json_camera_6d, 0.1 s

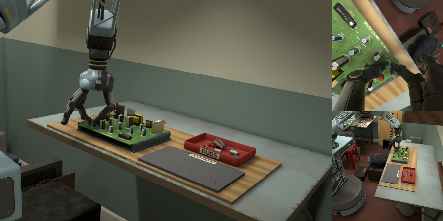R -250 28 1171, -12 96 24, -97 -6 -22, 9, tips 0 -17 175, 30 95 176, 0 15 177, -30 95 176. Base. Camera 1213, 8 -96 -26
{"arm": {"position": [-0.250, 0.028, 1.171], "rotation": [0.200, 0.264, -0.944, -0.972, -0.064, -0.224], "gripper": 0.009, "thumb": [0.000, -0.017, 0.175], "index": [0.030, 0.095, 0.176], "middle": [0.000, 0.015, 0.177], "ring": [-0.030, 0.095, 0.176]}, "base": [0.000, 0.000, 0.000]}

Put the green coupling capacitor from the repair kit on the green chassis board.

{"arm": {"position": [-0.250, 0.027, 1.171], "rotation": [0.200, 0.264, -0.944, -0.973, -0.064, -0.224], "gripper": 0.000, "thumb": [0.000, -0.012, 0.173], "index": [0.030, 0.095, 0.176], "middle": [0.000, 0.005, 0.174], "ring": [-0.030, 0.095, 0.176]}, "base": [0.000, 0.000, 0.000]}
